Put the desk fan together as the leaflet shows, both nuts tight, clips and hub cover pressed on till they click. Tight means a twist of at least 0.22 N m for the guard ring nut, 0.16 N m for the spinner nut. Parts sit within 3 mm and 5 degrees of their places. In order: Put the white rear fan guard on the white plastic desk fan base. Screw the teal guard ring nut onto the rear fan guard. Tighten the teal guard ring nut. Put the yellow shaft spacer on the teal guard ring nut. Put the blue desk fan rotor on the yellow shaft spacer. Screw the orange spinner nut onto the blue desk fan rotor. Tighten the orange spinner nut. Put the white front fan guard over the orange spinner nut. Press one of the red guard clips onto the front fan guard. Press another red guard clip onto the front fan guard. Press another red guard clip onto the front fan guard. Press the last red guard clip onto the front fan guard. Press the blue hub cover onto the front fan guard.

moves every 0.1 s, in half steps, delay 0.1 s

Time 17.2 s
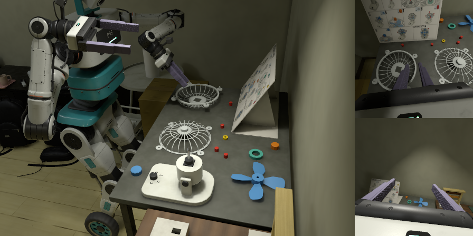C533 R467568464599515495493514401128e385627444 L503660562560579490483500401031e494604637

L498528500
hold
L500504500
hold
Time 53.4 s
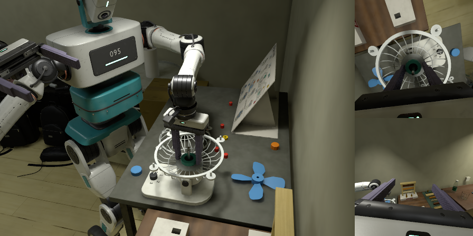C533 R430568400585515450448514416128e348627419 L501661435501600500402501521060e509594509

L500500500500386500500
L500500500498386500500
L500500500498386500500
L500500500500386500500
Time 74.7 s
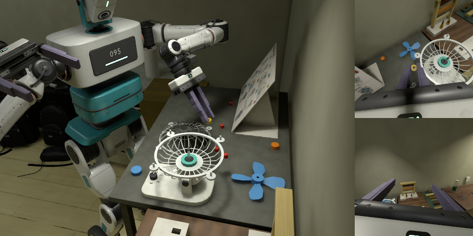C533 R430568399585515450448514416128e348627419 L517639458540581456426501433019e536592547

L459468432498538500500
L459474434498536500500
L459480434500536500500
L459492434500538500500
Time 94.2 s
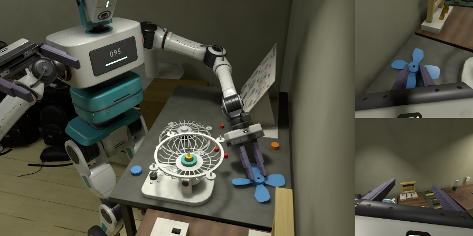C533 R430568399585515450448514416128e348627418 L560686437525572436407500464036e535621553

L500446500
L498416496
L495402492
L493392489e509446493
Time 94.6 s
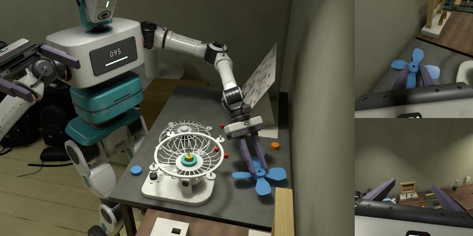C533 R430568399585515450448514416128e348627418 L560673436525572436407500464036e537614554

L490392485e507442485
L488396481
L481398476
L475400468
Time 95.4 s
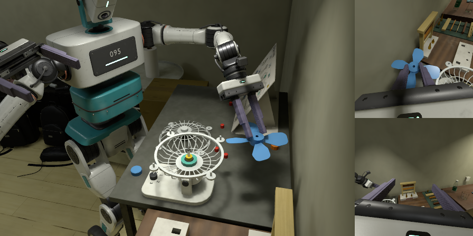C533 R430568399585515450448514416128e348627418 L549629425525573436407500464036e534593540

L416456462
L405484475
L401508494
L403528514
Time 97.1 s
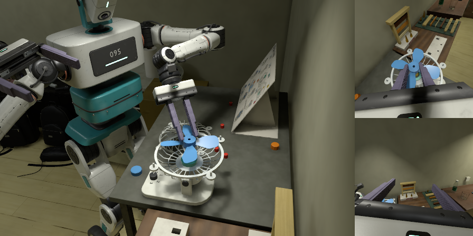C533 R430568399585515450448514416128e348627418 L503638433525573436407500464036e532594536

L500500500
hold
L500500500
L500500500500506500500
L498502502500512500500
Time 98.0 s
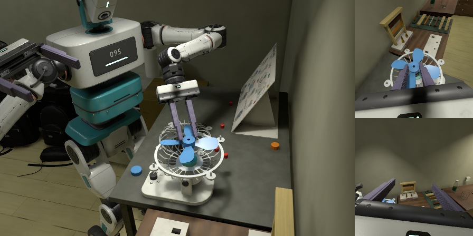C533 R430568399585515450448514416128e348627418 L502639434515573433402501479036e534595541

L498504504500516500500
L498504504500516500500
L498502502500512502500
L500500502500508502500
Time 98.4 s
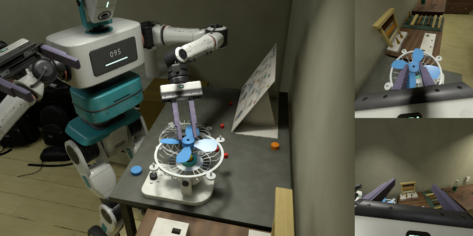C533 R430568399585515450448514416128e348627418 L502640435507573432401500489036e535597544

hold
L500500500
hold
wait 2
L500502500500500498500
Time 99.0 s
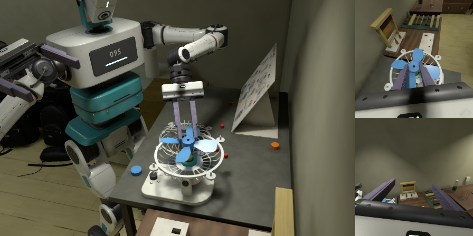C533 R430568399585515450448514416128e348627418 L502640435507573432401499490036e536597545

L500504500498502498500
L500508500498504498500
L500510500
L500512500
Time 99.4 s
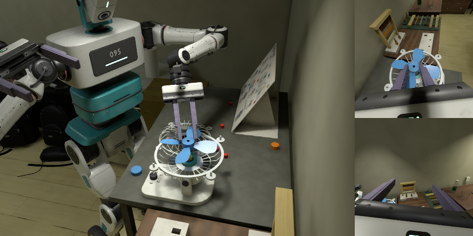C533 R430568400585515450448514416128e348627418 L502642435506572431400501492036e536598546

L502512500
L502510500
L502510500
L500512500
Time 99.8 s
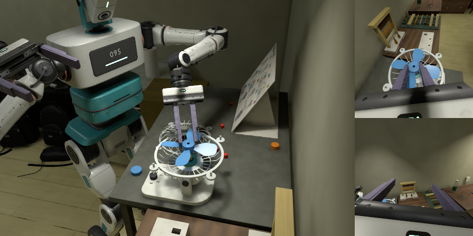C533 R430568400585515450448514416128e348627418 L502644435506572431400501492036e536599546

L500512500
L502514500
L502518500
L500500500
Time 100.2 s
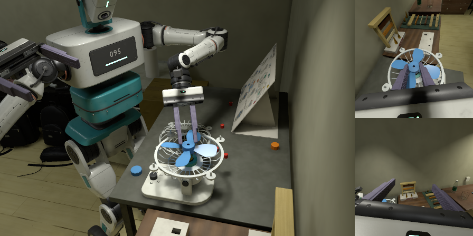C533 R430567400585515450448514416128e348627418 L502645435506571430400501492036e536600546

hold
hold
hold
hold
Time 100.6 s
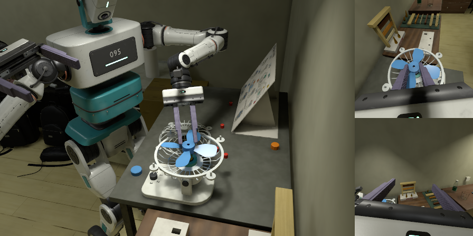C533 R430568399585515450448514416128e348627418 L502645435506572431400501492036e536600546

hold
L502502500
L502502502
L502502502502498502500
L500504502
L500500500
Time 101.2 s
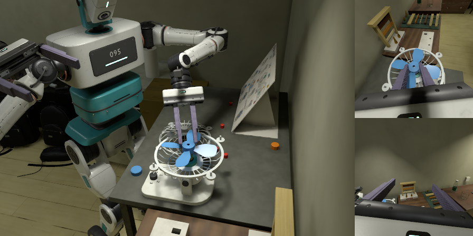C533 R430568399585515450448514416128e348627418 L502645435506573432400500491036e536600546

L500500498
hold
L502500498
L504498498
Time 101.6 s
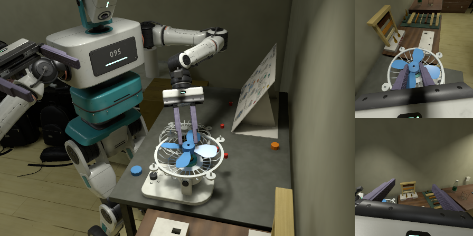C533 R430568400585515450448514416128e348627418 L502645435506573432400500491036e536600545

hold
L506498499
hold
L504498502
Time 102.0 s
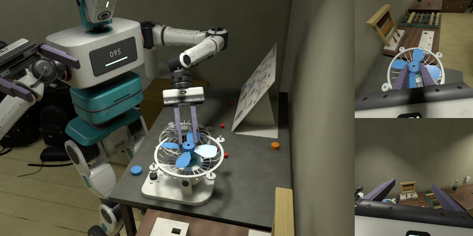C533 R430568399585515450448514416128e348627418 L502645435505573432400499491036e536600546

hold
L502500502
L502506502
L502510502500500498500
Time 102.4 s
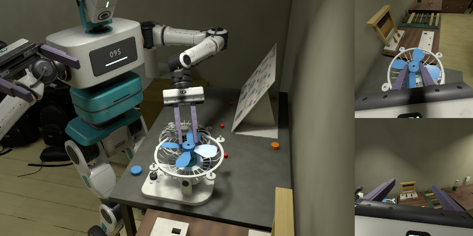C533 R430568399585515450448514416128e348627418 L502645435506573432400500491036e536600546

L502512502
L502512500
L502512500
L502512500
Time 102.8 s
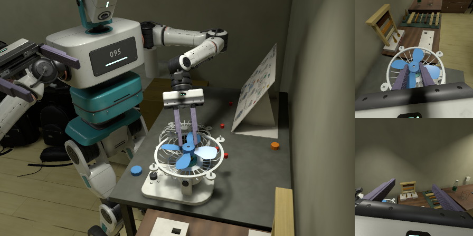C533 R430568399585515450448514416128e348627418 L502648435506573431400500491036e536602546

L502512500
L502512500
L502510500
L502508500
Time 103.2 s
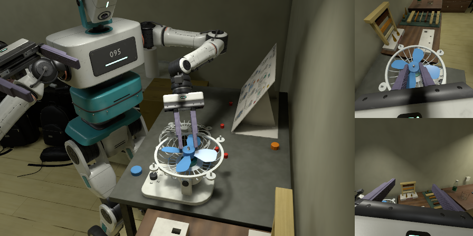C533 R430568399585515450448514416128e348627418 L502650435506573432400500491036e536603546

hold
L502504500
hold
hold
L500500500500500500500
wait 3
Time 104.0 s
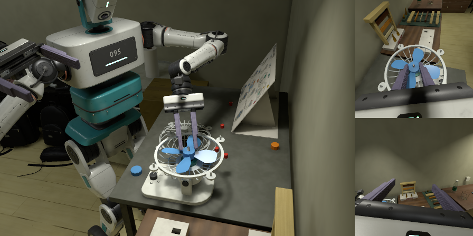C533 R430568399585515450448514416128e348627418 L502651435506572431400500491036e536604546

L500500500500500500515
hold
hold
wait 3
L502478500
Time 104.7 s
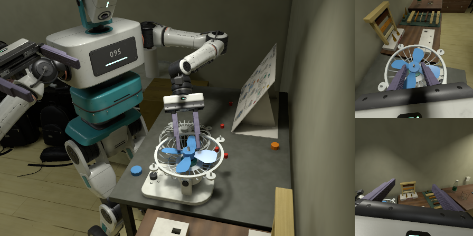C533 R430568399585515450448514416128e348627418 L502651435506572431400500491051e536604546

L506452499502498500500
L521432508502488500500
L540428520502476500500
L568446535502460500500
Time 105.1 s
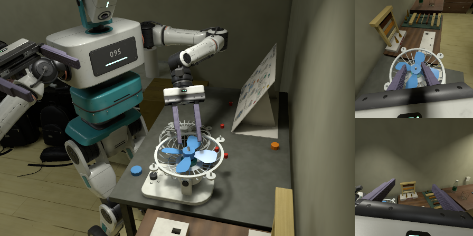C533 R430568399585515450448514416128e348627418 L507638437512573433402500482051e536597547

L589474547502448500500e504472518
L600498552504442502500e504480518
L602512554504442502500
L598522555502442502500
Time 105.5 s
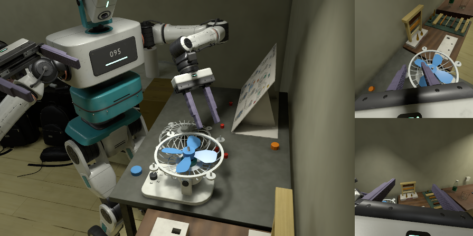C533 R430568400585515450448514416128e348627418 L524635446534575443414500449051e537593551

L596528555502442502500
L594536555504444502500
L590540553504446502500
L588544554502446502500
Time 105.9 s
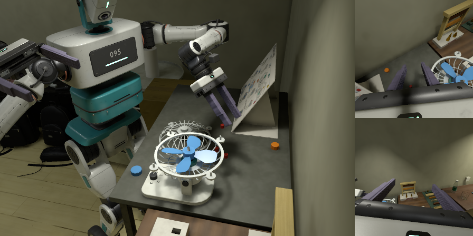C533 R430568399585515450448514416128e348627418 L545642459553576464443500418051e538596552

L586546554502446500500
L582550552502448502500e500514496
L577556551500450502500
L573560547500452502500
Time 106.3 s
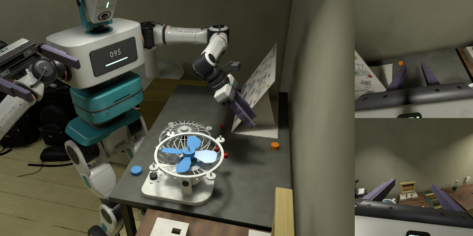C533 R430568399585515450448514416128e348627418 L564652470562578488480501402051e538600552

L567566546500456502500
L561570542500460500500
L552572535500466500500
L536566522500476500500
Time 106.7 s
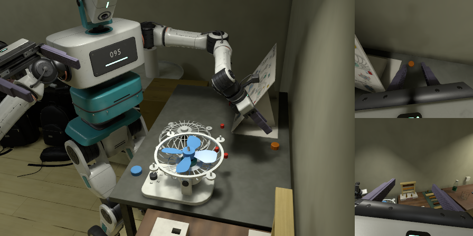C533 R430568400585515450448514416128e348627418 L579669481561578511516501401051e536607548

L521558514500486500500
L509540507500494500500
L504524504
L500512500
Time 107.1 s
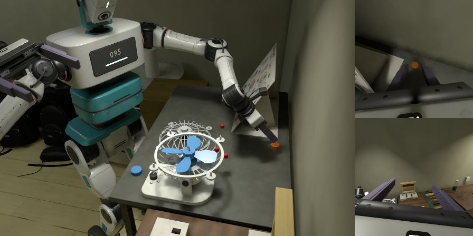C533 R430568399585515450448514416128e348627418 L583678483560579515523501403051e535612546

hold
hold
hold
L510516501498500500500
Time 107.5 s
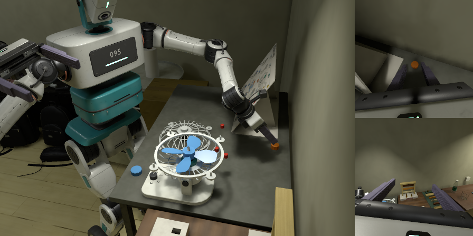C533 R430568399585515450448514416128e348627418 L583679483560578515523501403051e535612546

L520532502
L524540504498500500500
L522538502
L516528502
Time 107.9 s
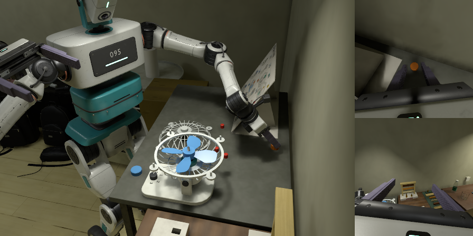C533 R430568399585515450448514416128e348627418 L587687484560579514523500403051e534616546

L510518503
hold
hold
hold
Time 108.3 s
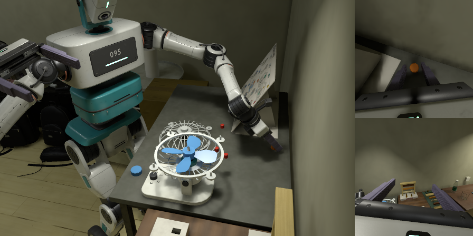C533 R430568399585515450448514416128e348627418 L588689484560579514523500403051e534617546

L500500500500500500460
L500500500500500500460
L500500500500500500460
L500500500500500500460
L500500500500500500469
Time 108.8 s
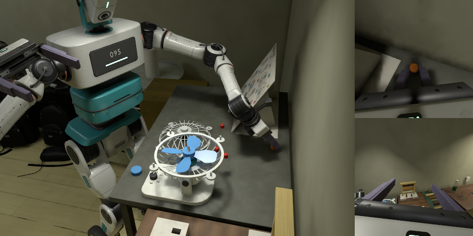C533 R430568399585515450448514416128e348627418 L588689484560579514523500403030e534617546

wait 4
L500476498
L498446496500502500500
L487420493500508500500
L477406486500512500500
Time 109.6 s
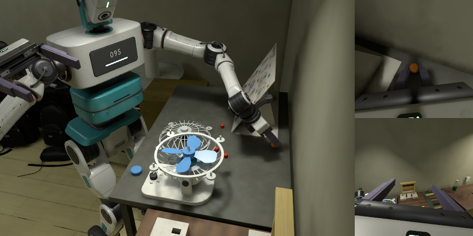C533 R430568399585515450448514416128e348627418 L587679483561579512520499402030e535612548

L462406478502520500500
L451412469502526500500
L440422462500532500500e507456509
L431430457500536500500
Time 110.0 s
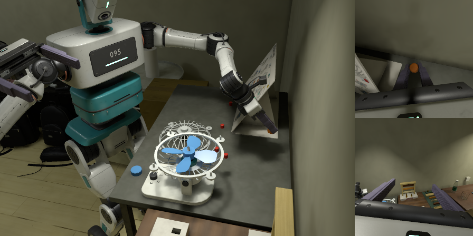C533 R430568399585515450448514416128e348627418 L577659476562578500501499400030e538603551

L425438453502540500500
L418444448502542502500
L414454446500546502500
L410460445500548500500
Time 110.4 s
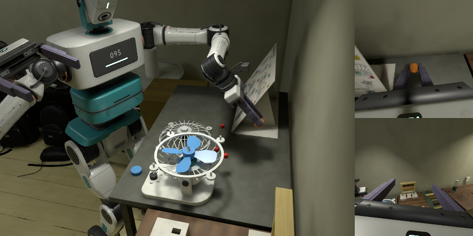C533 R430568399585515450448514416128e348627418 L559647465559579481469500405030e538597551

L408464445500548500500
L406470443500548502500
L404476443500548502500
L402482443500550500500
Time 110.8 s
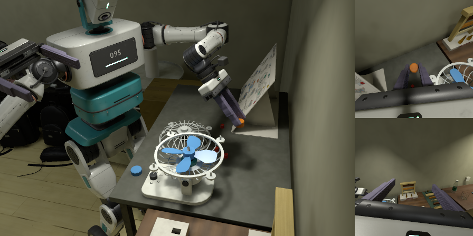C533 R430568399585515450448514416128e348627418 L541641455550579463440500420030e536594548

L400486442500550500500e491492475
L400490444500550502500e492490477
L402496445500550502500
L406504449500548500500
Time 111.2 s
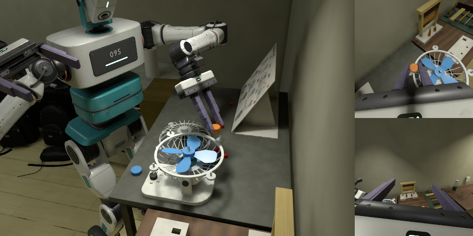C533 R430568399585515450448514416128e348627418 L519638442533579448415501448030e534593541

L419510458498540500500
L437514468498532502500
L462516480500520502500
L483516490500510500500
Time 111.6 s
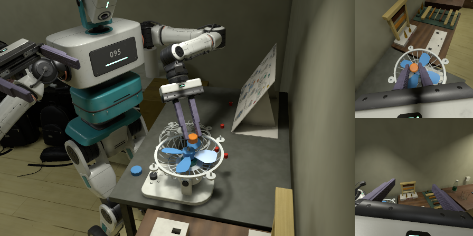C533 R430568399585515450448514416128e348627418 L503640434517579441404500473030e532596536

L492510497
hold
hold
L502500500
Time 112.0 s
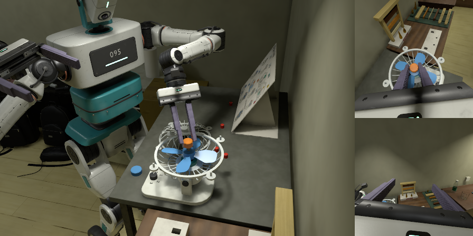C533 R430568399585515450448514416128e348627418 L502642433515579440403500476030e532596536

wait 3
L500502502
L502506502
L502510502
L502510502
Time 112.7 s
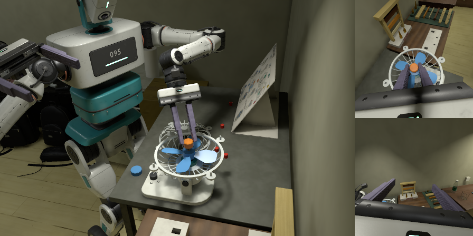C533 R430568399585515450448514416128e348627418 L502643433515579440403500476030e532597537

L500508502500500502500
L500510502
L500510502
L502510500
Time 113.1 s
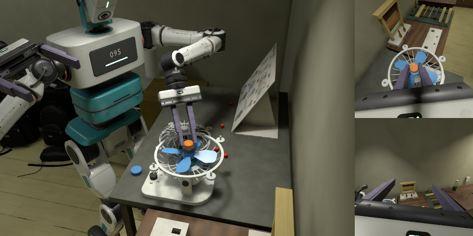C533 R430568400585515450448514416128e348627418 L502645434514579440403499476030e532598537

L502510498
L502510500
L504508500
hold
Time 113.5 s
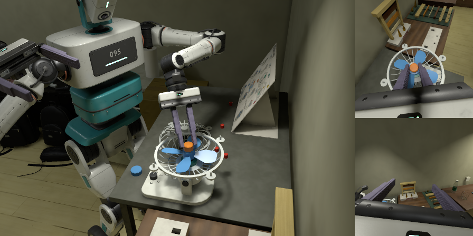C533 R430568400585515450448514416128e348627418 L502646434514579440403499476030e532599537

hold
L502504500500500500512
L502502500
L502502498508498501500
L501502494516498502500
L499500494523500506500
L500502498529500507500
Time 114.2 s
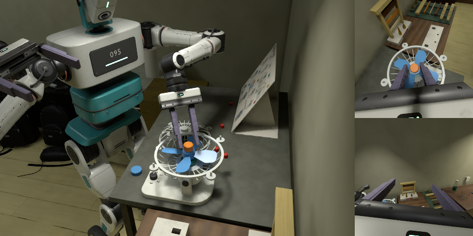C533 R430568399585515450448514416128e348627418 L502646433514583447403500475042e530597533

L500502500533500507500
L498502502533500507500
L498504504533500509500
L499502506531500509500
